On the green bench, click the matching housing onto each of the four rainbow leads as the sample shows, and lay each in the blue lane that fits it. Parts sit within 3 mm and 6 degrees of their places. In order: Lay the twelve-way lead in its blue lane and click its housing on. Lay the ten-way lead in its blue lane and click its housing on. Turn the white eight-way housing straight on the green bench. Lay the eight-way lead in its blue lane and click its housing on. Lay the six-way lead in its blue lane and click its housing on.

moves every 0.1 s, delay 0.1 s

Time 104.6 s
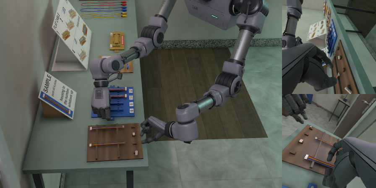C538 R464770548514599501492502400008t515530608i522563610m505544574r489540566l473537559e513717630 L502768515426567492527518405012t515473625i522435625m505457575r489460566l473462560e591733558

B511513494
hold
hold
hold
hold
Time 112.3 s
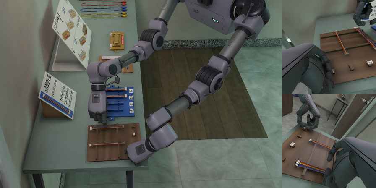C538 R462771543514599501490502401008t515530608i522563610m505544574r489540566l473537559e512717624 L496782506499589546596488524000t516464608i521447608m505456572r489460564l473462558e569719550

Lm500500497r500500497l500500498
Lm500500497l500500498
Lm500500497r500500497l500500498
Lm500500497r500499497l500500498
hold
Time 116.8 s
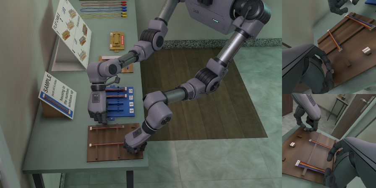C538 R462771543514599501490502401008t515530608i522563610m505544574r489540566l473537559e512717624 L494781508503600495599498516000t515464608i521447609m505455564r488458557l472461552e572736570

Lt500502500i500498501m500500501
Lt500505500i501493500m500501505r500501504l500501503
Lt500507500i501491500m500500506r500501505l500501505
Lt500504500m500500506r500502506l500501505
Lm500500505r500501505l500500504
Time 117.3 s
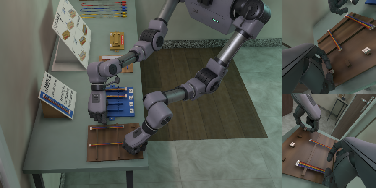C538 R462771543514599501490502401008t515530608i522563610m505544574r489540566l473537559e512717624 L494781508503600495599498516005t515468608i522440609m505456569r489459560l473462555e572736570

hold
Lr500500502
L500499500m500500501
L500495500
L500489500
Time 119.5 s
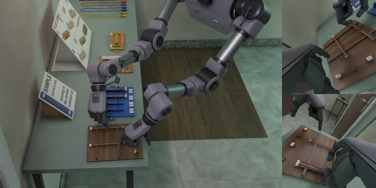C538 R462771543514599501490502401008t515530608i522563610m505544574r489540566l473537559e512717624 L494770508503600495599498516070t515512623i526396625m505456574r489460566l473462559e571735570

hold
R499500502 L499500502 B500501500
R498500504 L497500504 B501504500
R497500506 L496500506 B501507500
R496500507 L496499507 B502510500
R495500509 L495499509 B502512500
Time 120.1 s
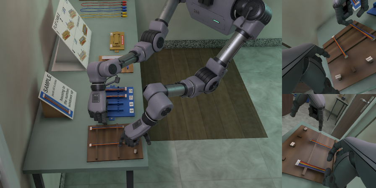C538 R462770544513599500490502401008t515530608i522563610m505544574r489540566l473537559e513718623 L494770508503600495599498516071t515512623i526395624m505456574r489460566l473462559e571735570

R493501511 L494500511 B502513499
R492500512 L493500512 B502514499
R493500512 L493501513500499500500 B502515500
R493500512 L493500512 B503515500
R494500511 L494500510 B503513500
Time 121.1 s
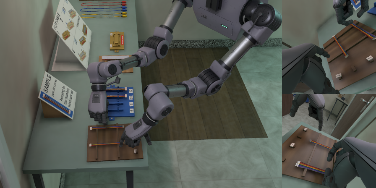C538 R462771543514599500490502401008t515530608i522563610m505544574r489540566l473537559e517724618 L495770508503600495599498517071t515512623i526395624m505456574r489460566l473462559e573735567

hold
hold
hold
hold
R500500500
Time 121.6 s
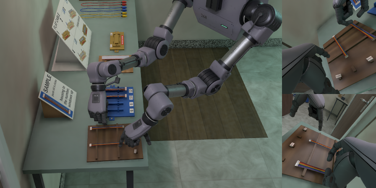C538 R462771543514599500490502401008t515530608i522563610m505544574r489540566l473537559e517724618 L494770508503600495599498516071t515512623i526395624m505456574r489460566l473462559e573735567

hold
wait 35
L500500500500501501500t500494501i500504501
L500500500499503501500t499490501i499509501
L501500500498505502500t500488501i499512501
L502499501497507503500t500488500i499512500
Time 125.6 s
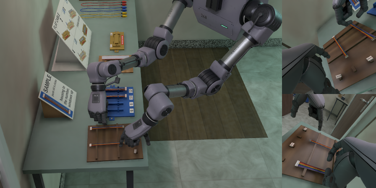C538 R462771543514599500490502401008t515530608i522563610m505544574r489540566l473537559e517724618 L494770508502600494599499515064t515507624i525399625m505456574r489460566l473462559e573736567

L502500501496510505500t500489500i499510500
L503500501495514506500t500489500i499510500
L503500501495516507500t500489500i499510500
L503499501495516508500t500489500i499511500
L503500500495516508500t500489500i499511500
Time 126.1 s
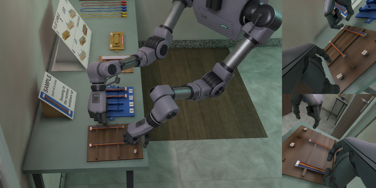C538 R462771543514599500490502401008t515530608i522563610m505544574r489540566l473537559e517724618 L495770508491599487599508493037t515489624i524417625m505456574r489460566l473462559e578739566

L503500501495516507500t500491500i499511500
L503499500494516507500t500493500i499510500
L503500500494516507500t500493500i500505500
L503501500495516507500t500498500i500504500
L503500501495516508500t500498500
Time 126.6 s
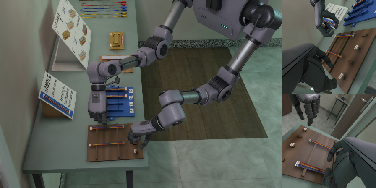C538 R462771543514599500490502401008t515530608i522563610m505544574r489540566l473537559e517724618 L496769508473594482591519463016t515476624i522433626m505456574r489460566l473462559e584741562

L503500500495515508500i500503500
L503500500495515507500t500494499i499507498m500500498r500499498l500500498
L503500500495516507500t500498500i500499500m500500501r500500501l500500501
L503499499495516507500i500498500m500500501r500500501l500500501
L503500499494516507500l500500501
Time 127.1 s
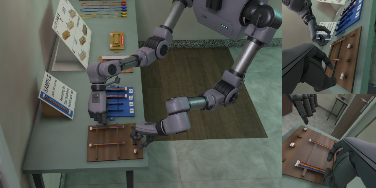C538 R462771543514599500490502401008t515530608i522563610m505544574r489540566l473537559e517724618 L497769509455588483573525436009t515471624i522438625m505456573r489460565l473462558e589742556

L503500499494516507500
L503501500495516507500
L502500499495516508500
L503500499495516507500
L503500500495516507500
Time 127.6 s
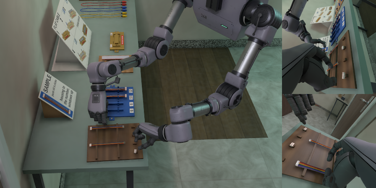C538 R462771543514599500490502401008t515530608i522563610m505544574r489540566l473537559e517724618 L497769509439579490546526415012t515472624i522435625m505456575r489460566l473462560e591739548

L502500499495515507500
L502500499495514506500
L502500499495513505500
L501500499496511505500
L501500499498507503500
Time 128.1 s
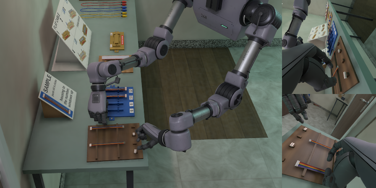C538 R462771543514599500490502401008t515530608i522563610m505544574r489540566l473537559e517724618 L498768509429570501518521404012t515472624i522435625m505456575r489460566l473462559e589733542

L501500500499505502500
L500501500499503501500
L500500500
L500500500499501500500
hold
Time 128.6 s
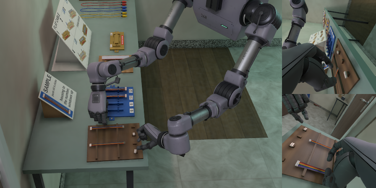C538 R462771543514599500490502401008t515530608i522563610m505544574r489540566l473537559e517724618 L498768509426567506509519402012t515472624i522435625m505456575r489460566l473462559e587731540

hold
R500509500 L497508501500499500500
R500517501 L495516501500497501500
R500520502500499500500 L494518502500496501500
R501519501 L495518502500496500500
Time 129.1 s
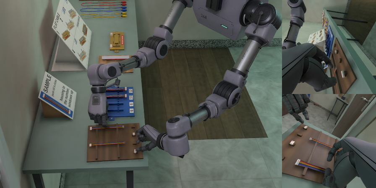C538 R462774543514599501490502401008t515530608i522563610m505544574r489540566l473537559e517724618 L497772509426567505510518402012t515472624i522435625m505456575r489460566l473462559e586731540

R500516500 L496515501
R500511500 L498511500
R500506500 L499506500
hold
hold
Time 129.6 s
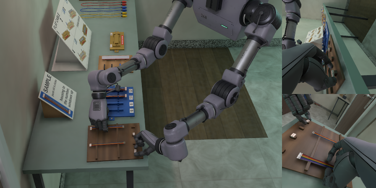C538 R462781544514599501491502400008t515530608i522563610m505544574r489540566l473537559e516724618 L496779509426567502513518403012t515472624i522435625m505456575r489460566l473462559e585730541

hold
R500501500t500502500i500497500 L500500499500501500500t500498500i500501500
Rt500504500i499495500 L500501499500502500500t500495500i500503500
R500501499t500504500i499495500 L499500499500502500500
Rt500504500i499495500 Lt500496500i500504500
R500500499i499495500 L500500500t500496500i500504500
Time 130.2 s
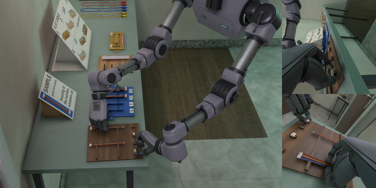C538 R462782544514599501490502400004t515533608i522559610m505544574r489540566l473537559e516724618 L495779509426567503512518402008t515470624i522436625m505456575r489460566l473462559e583728540

R500500499t500503500i499494500 Lt500500499i500501500
Rt500500499i500498498 Lt501496499i500504499m500500498r500500499l500500499
Rt501503497i500496496m500500498r500500498l500501498 Lt501494498i500506498m500500497r500500497l500500497
Rt501504497m500500497r500500497l500500497 Lt501493499m500500497
R500498500t501506498i500495498m500500497 L500499500i499506498m500500497r500500497
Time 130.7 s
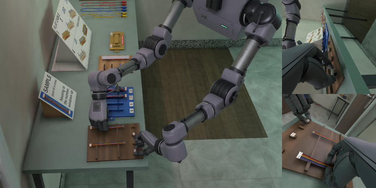C538 R462782543514599501490502400001t515534609i522555610m505544573r489540565l473537559e516723618 L495779509426567504511518402005t515467624i522438625m505456573r489460565l473462558e583728540

R500492500m500500497r500500497l500500498 L500491500m500500497r500500497l500500498
R500485500500501500500m500500497r500500497l500500498 L499483501t501493498m500500497l500500498
R499483500501503500500m500500497l500500498 L496480510500499500500m500500497r500500497l500500498
R497485500501505500500m500500497r500500497l500500498 L491483522500498500500m500500497r500500497l500499498
R495487501500507499500 L484489536500496500500
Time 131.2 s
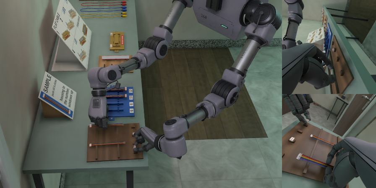C538 R462777543513599501488502401001t515534609i522555610m505544568r489540561l473537555e517724618 L495773510426567503512518402004t515467624i522439625m505456568r489460561l473462555e585731542

R494490501500509500500m500500497r500501498l500501498 L480495545500495500500i499507498m500500497r500499498l500499498
R494494501500510500500 L480498545500495500500
R495496500500511500500 L483498539500496501500
R495497500500509500500r500501499l500501499 L486498531500497501500
R496497499500507500500 L489499525501498500500
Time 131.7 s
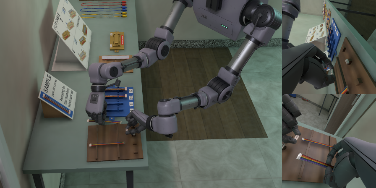C538 R459772543514599499472503404001t515534609i522555610m505544565r488541558l473538553e519725618 L486769531426567497520517404004t515466624i522439625m505456564r488459558l473461552e583740561

R497499500500505500500 L492500516501498500500
R498499500500504500500 L495500510
R499500500
hold
L500500500
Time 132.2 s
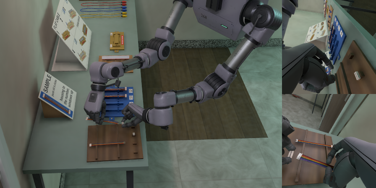C538 R457771543514599497464503407001t515534609i522555610m505544565r488542557l472539552e520726618 L482769539426567495522518404004t515466624i522439625m505456564r488459558l473461552e581742569

hold
B500499500
B497495503
B491486508
B485475513
B479465518
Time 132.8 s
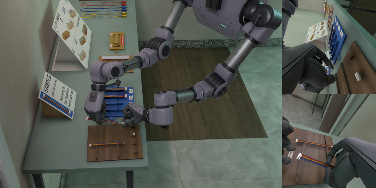C538 R458771544514599497465502407001t515534609i522555610m505544565r488542557l472539552e520726620 L482769540426567495523518404004t515466624i522439625m505456564r488459558l473461552e581742572

B474458522
B471452526
B469447528
B467444529
B467443530
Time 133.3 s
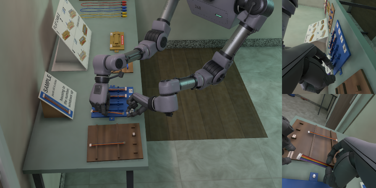C538 R462771559514599499473503404001t515534609i522555610m505544565r488542557l472539552e517726640 L487769558427567488531518407004t515466624i522439625m505456564r488459558l473461552e583742597

B468446529
R500499498499500500500 B470449527
B473455524
R500500500 B478462520
B482470516
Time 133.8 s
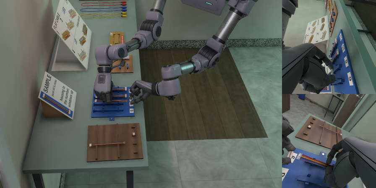C538 R465771579514599500483502402001t515534609i522555610m505544565r488542557l472539552e511726664 L489769580428567481541519411004t515466624i522439625m505456564r488459558l473461552e581742629

B488481510
B494491505
Lt502494499r500499500l500499500
hold
hold
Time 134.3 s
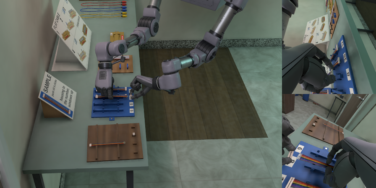C538 R465771585514599500486502401001t515534609i522555610m505544565r488542557l472539552e509726672 L490769587429567478544518412004t515467624i522439625m505456564r488459558l473461552e579742639

L500500501
hold
hold
R499507499 L499502500
R498514499500499500500 L499505500
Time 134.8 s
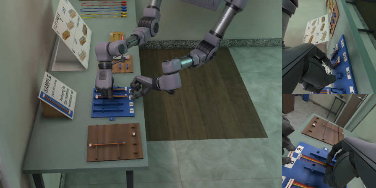C538 R465771584514599500486502401001t515534609i522555610m505544565r488542557l472539552e509726672 L490769587429567478544518412004t515467625i522439625m505456564r488458558l472460552e580742639

R498516500 L498507500501501500500
R498514500500499500500 L498507500
R499512500 L498506499501501501500
R499510500 L498506500
R500507499 L498506500
